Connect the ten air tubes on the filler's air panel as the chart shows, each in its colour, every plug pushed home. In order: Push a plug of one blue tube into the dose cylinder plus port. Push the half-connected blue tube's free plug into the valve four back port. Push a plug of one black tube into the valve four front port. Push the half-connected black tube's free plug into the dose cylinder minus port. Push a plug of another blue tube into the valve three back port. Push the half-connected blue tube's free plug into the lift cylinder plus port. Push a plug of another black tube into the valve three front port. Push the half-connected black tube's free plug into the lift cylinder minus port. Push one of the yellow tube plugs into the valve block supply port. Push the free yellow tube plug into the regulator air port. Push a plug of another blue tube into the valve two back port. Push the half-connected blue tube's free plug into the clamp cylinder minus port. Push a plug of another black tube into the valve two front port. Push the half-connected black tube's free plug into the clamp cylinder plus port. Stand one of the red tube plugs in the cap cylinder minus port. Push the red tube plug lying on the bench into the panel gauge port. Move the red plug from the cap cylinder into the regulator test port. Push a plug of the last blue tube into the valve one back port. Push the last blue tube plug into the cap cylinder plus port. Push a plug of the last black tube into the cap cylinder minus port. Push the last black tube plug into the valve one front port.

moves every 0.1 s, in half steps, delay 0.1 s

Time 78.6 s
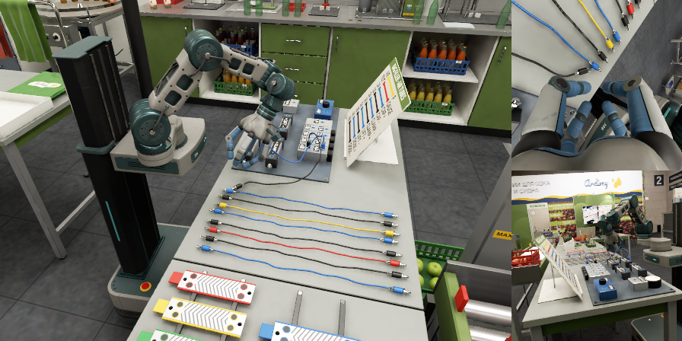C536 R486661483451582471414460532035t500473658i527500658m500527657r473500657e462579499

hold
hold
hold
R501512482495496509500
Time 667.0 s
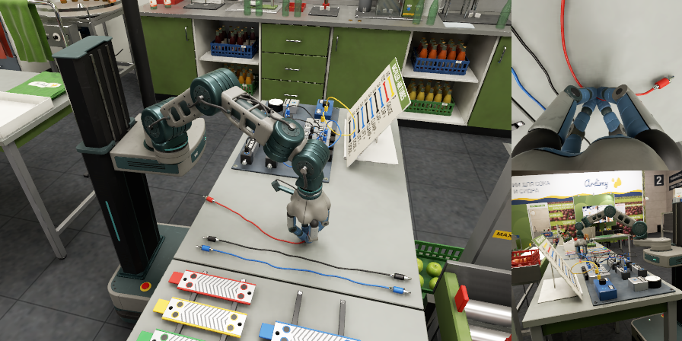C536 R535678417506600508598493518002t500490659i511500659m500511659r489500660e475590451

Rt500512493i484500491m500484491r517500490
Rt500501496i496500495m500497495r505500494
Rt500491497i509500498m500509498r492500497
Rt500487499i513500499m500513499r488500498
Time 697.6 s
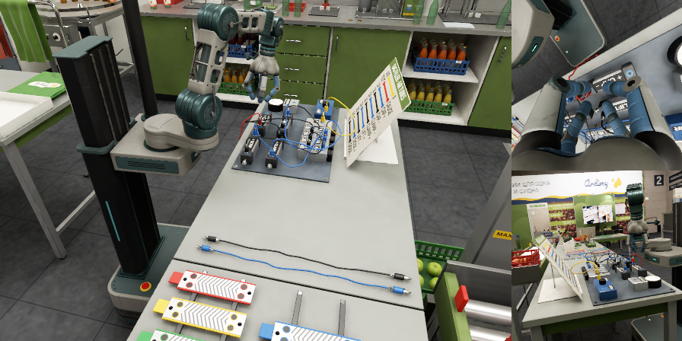C536 R503647570484598485599515497031t500475657i525500657m500525657r475500658e471566524

R480494476507532492500t500504498i493500497m500493497r508500497
R480494476507534490500t500499500i501500500m500501500r499500500
R483496472507536490500t500504498i492500497m500493497r508500497
R484500474507536490500t500497501i503500501m500503501r498500501
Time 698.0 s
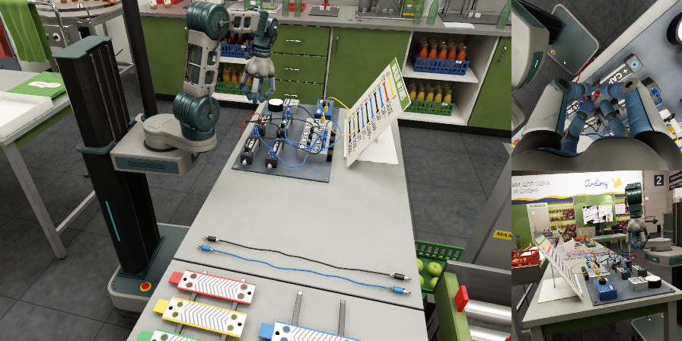C536 R499646565488599493596509473025t500477656i521500656m500521656r479500656e464563514

R486502473505536491500t500503499i495500498m500496498r505500498
R486504473504536489500t500506498i490500496m500490496r510500496
R489510474502534490500t500510496i486500493m500486493r514500493
R489514476502532490500t500507497i489500495m500489495r510500495
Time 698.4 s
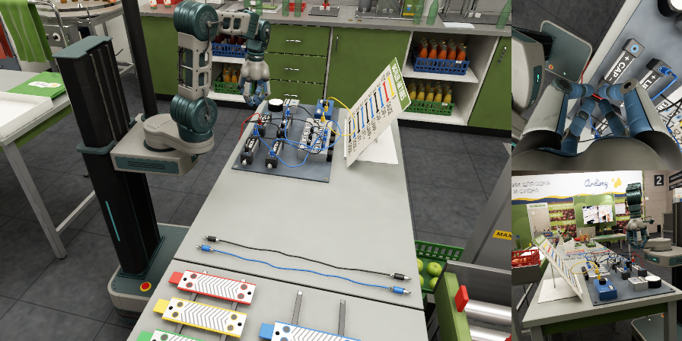C536 R496647559495600499586504449011t500483654i512500652m500513652r488500653e457561506

R491518480503530492500t500494503i511500505m500511505r488500505
R495522485501522493500
R498522490500514496500r488500505
R501514497m500505502
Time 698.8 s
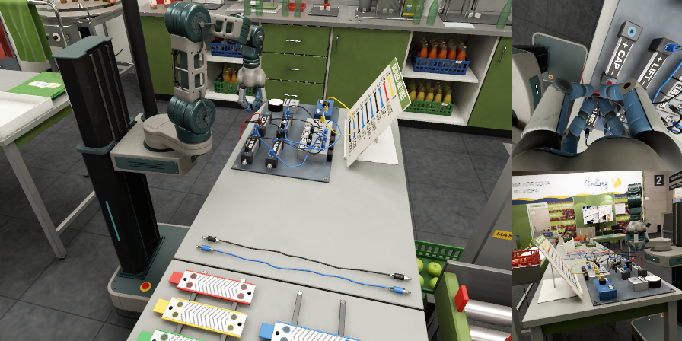C536 R495652556500600500576500435025t500478657i521500657m500522657r479500657e454561502

hold
hold
hold
R502512499500512500500t500501500i497500499m500497499r503500499
R504526498500520500500t500504498i492500497m500492497r508500497
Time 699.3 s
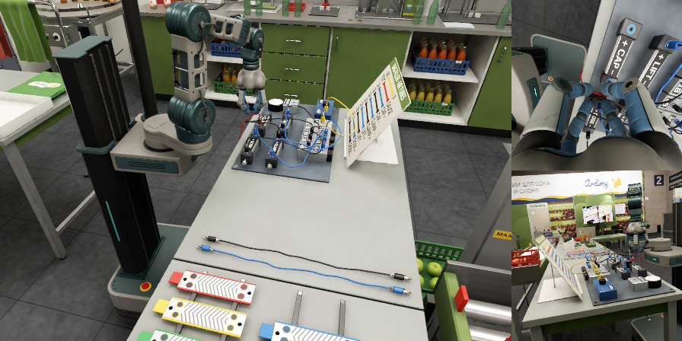C536 R495652556500600500575500434027t500477657i523500657m500523657r477500657e454561503

R504534498500516500500t500501500i497500499m500497499r503500499
R502536499500508500500t500504498i493500497m500493497r507500497
R502530499t500499501i501500501m500501501r499500501
R500524500t500503499i495500498m500496498r505500498
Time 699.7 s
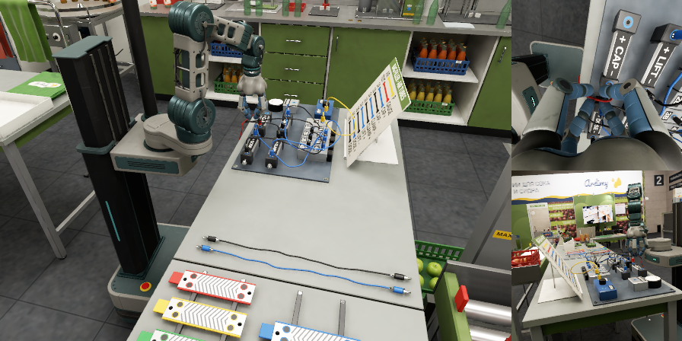C536 R496660556500600500568500426018t500480656i517500655m500517655r483500655e456562505

R500512500t500498502i505500503m500505503r495500503
Ri505500502
hold
Rt500504500i497500501m500497501r503500501
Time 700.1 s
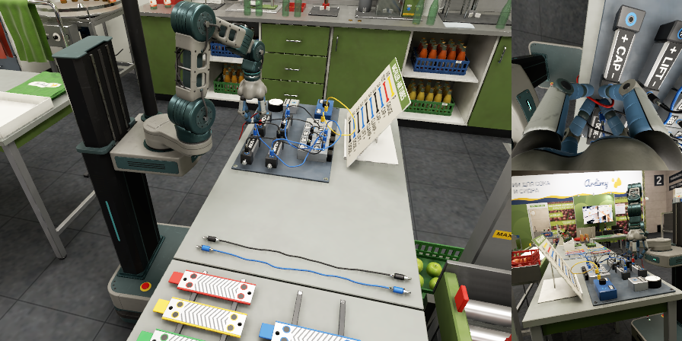C536 R496662556500600500568500426022t500479657i520500657m500520657r480500657e457562506

Rt500505500i496500500
Rt500505500i495500500m500495500r505500500
Rt500505500i495500500m500494500r506500500
Rt500505500i495500500m500495500r506500500
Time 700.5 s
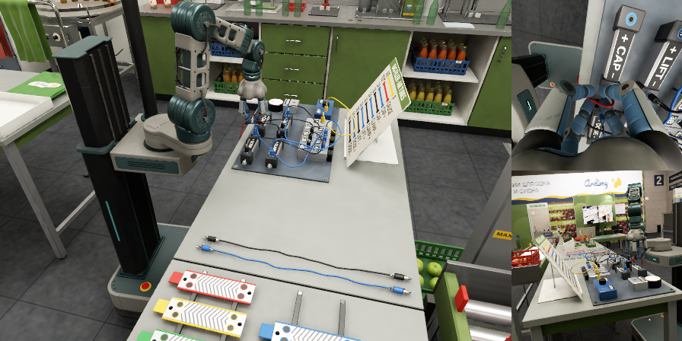C536 R496662556500600500568500427014t500484658i516500657m500517658r484500658e457562506

Rt500505500i495500500m500494500r506500500
Rt500506500i495500500m500494500r507500499
Rt500507499i495500500m500494500r508500499
Rt500508498i494500499m500493499r508500498
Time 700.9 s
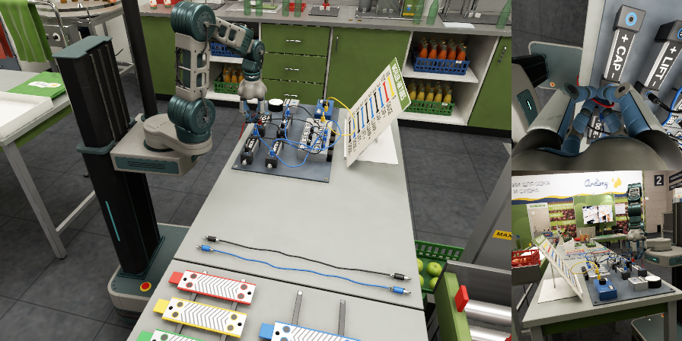C536 R496662556500600500568500427005t500487659i512500658m500511659r487500659e457562506

Rt500503498i493500499m500492499r510500498
Ri492500498m500491498r505500497
Ri491500498
Rt500505498i494500497m500492496r508500496
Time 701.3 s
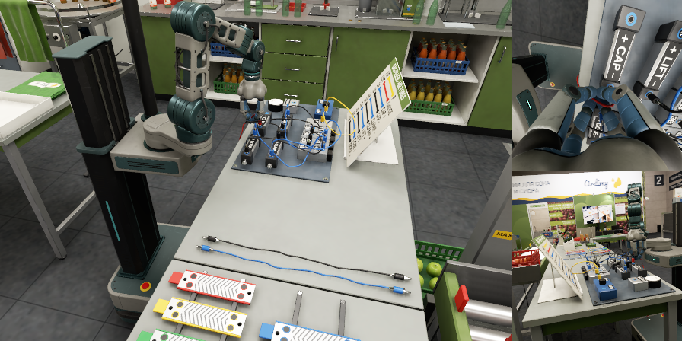C536 R496662556500600500568500427004t500487659i511500660m500510661r488500660e457562506

Rt500509496i488500493m500487492r515500493
Rt500513494i483500490m500481489r520500490
Rt500514493i480500488m500478487r523500488
hold
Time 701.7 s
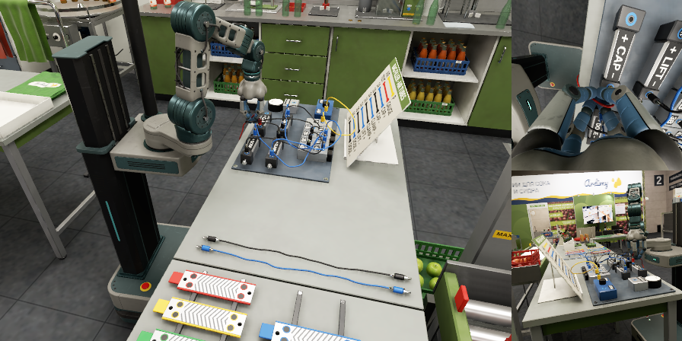C536 R496662556500600500568500427001t500489659i510500659m500509660r489500660e457562506

Rt500513493r522500488
hold
hold
hold
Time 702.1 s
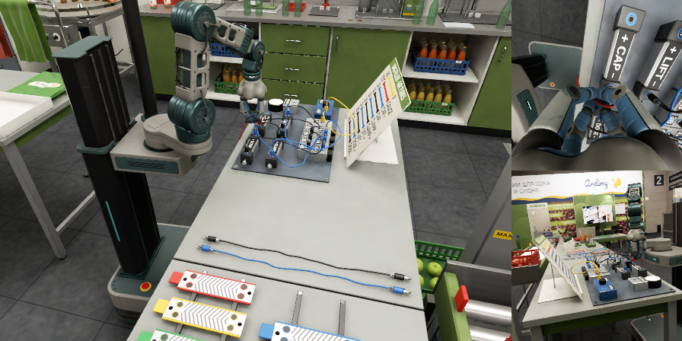C536 R496662556500600500568500427001t500489659i510500659m500509660r489500660e457562506

hold
hold
hold
hold
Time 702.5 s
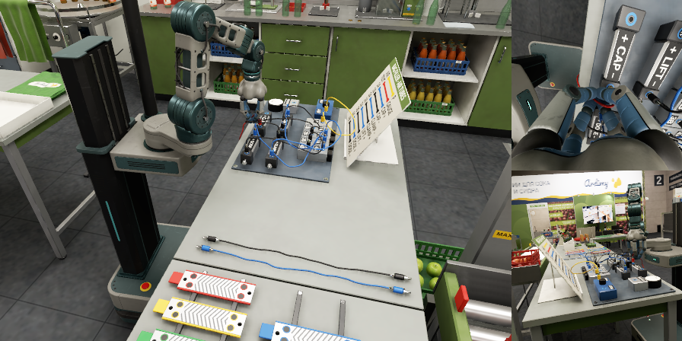C536 R496662556500600500568500427001t500489659i510500659m500509660r489500660e457562506

hold
hold
hold
hold
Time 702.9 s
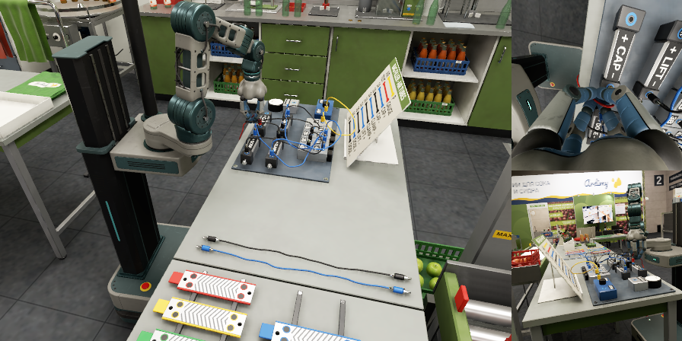C536 R496662556500600500568500427001t500489659i510500659m500509660r489500660e457562506

hold
hold
hold
hold
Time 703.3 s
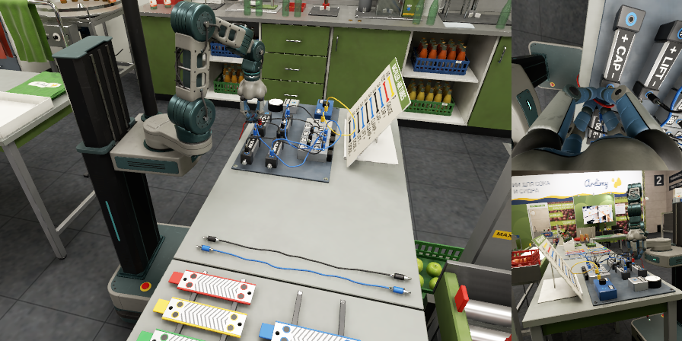C536 R496662556500600500568500427001t500489659i510500659m500509660r489500660e457562506

hold
hold
hold
hold
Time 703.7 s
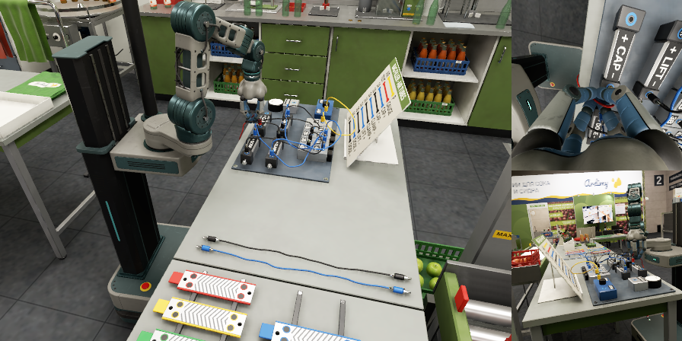C536 R496662556500600500568500427001t500489659i510500659m500509660r489500660e457562506

hold
hold
hold
hold
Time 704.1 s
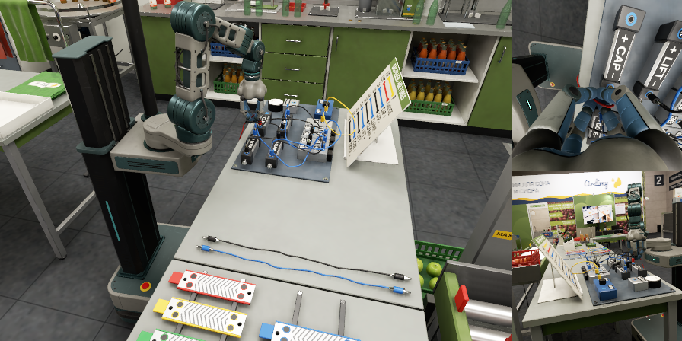C536 R496662556500600500568500427001t500489659i510500659m500509660r489500660e457562506

hold
hold
hold
hold
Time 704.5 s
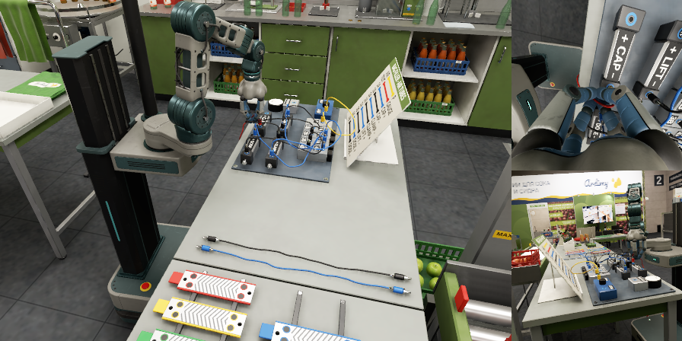C536 R496662556500600500568500427001t500489659i510500659m500509660r489500660e457562506

hold
hold
hold
hold
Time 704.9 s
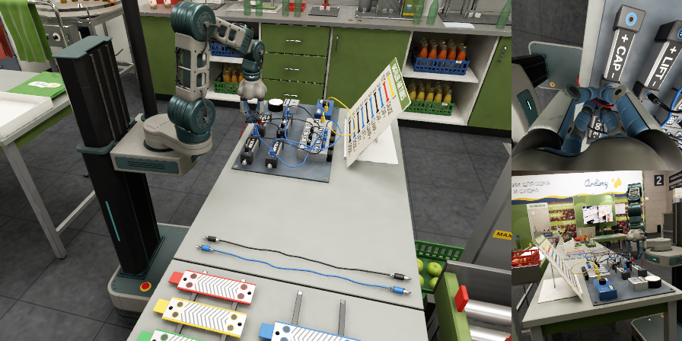C536 R496662556500600500568500427001t500489659i510500659m500509660r489500660e457562506

hold
hold
hold
hold
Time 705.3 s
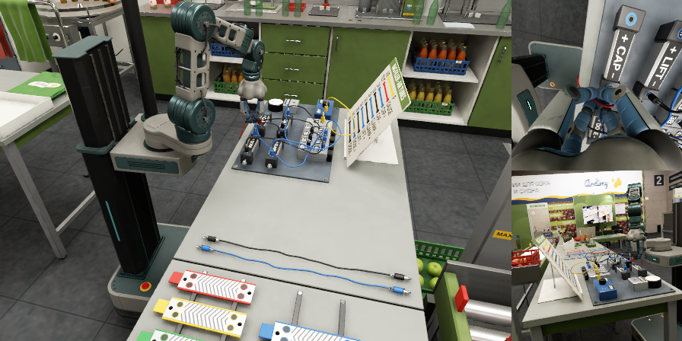C536 R496662556500600500568500427001t500489659i510500659m500509660r489500660e457562506

hold
hold
hold
hold
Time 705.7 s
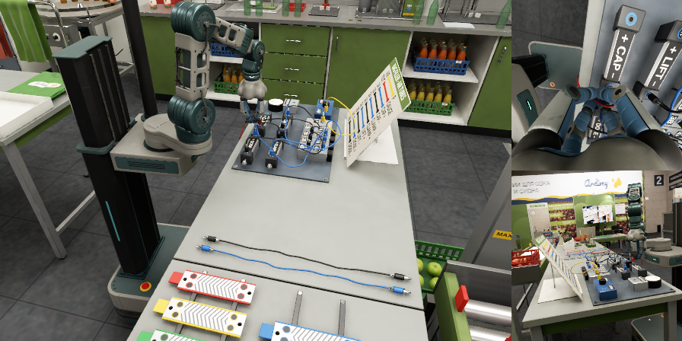C536 R496662556500600500568500427001t500489659i510500659m500509660r489500660e457562506

hold
hold
hold
R484492503500496500500
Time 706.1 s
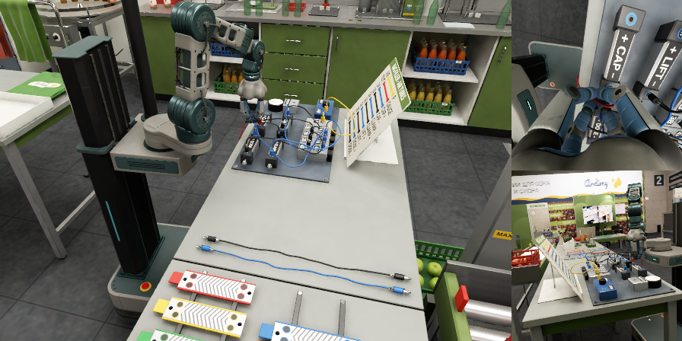C536 R496662556500600500568500427001t500489659i510500659m500509660r489500660e457562506

R464482503500490500500
R453474497500478500500
R452470491501468502500
R460472483500462504500
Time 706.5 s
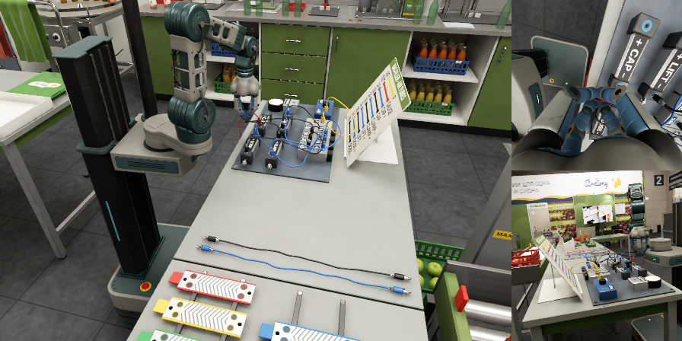C536 R488657555500600501578500437001t500490658i510500659m500509660r490500660e452561500

R468476477498462505500
R469478470497460508500
R467478466495462509500
R473484475496476506500
